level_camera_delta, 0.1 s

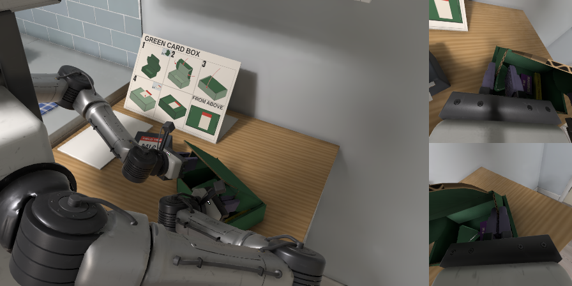R 93 717 666, 83 27 49, 48 11 -87, 2. L -26 713 821, 71 39 58, 66 -11 -74, 22. Base. Camera 838, 4 62 79, 100 -7 0

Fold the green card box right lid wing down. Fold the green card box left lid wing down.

R500500500500500500498 L480486479502502501518
